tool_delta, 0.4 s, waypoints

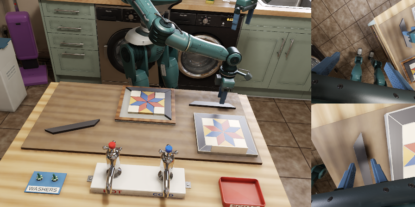R 332 686 943, 0 100 0, -5 0 -100, 38. L 423 436 1192, 0 100 0, -72 0 -69, 110. Base. Camera 1546, 3 61 79, 100 -5 0

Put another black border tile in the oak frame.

R479497529500500500500 L500500500 B500500500
